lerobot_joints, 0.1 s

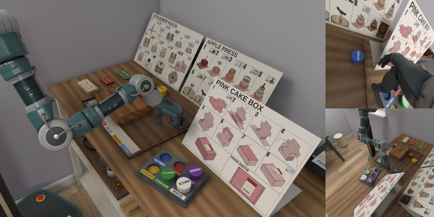R joints -8 30 31 99 9 -75 34, 392 -559 90, 0 -2 -100, 55 -83 1, 61, tips 15 9 124, 23 84 125, 6 85 126, -10 40 66, -21 39 59. Torso joints 801. Base. Camera -353 -976 812, 68 42 -60, 53 -85 1
{"j1.pos": -7.9, "j2.pos": 30.1, "j3.pos": 31.3, "j4.pos": 99.2, "j5.pos": 9.2, "j6.pos": -74.7, "j7.pos": 34.0, "grip.pos": 63, "thumb_x.pos": 14.5, "thumb_y.pos": 8.8, "thumb_z.pos": 124.4, "index_x.pos": 23.3, "index_y.pos": 84.4, "index_z.pos": 125.2, "middle_x.pos": 6.1, "middle_y.pos": 85.1, "middle_z.pos": 125.6, "ring_x.pos": -9.7, "ring_y.pos": 40.1, "ring_z.pos": 66.0, "little_x.pos": -20.9, "little_y.pos": 39.2, "little_z.pos": 59.3, "t1.pos": 801.4, "forward.pos": 0.0, "left.pos": 0.0, "turn_left.pos": 0.0}

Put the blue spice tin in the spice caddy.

{"j1.pos": 1.7, "j2.pos": 30.9, "j3.pos": 24.0, "j4.pos": 93.8, "j5.pos": 6.1, "j6.pos": -76.3, "j7.pos": 35.4, "grip.pos": 64, "thumb_x.pos": 14.6, "thumb_y.pos": 8.9, "thumb_z.pos": 124.4, "index_x.pos": 23.3, "index_y.pos": 84.6, "index_z.pos": 125.2, "middle_x.pos": 6.1, "middle_y.pos": 84.6, "middle_z.pos": 125.6, "ring_x.pos": -9.8, "ring_y.pos": 40.1, "ring_z.pos": 65.8, "little_x.pos": -21.4, "little_y.pos": 39.2, "little_z.pos": 58.6, "t1.pos": 801.4, "forward.pos": -0.2, "left.pos": -0.2, "turn_left.pos": 0.0}
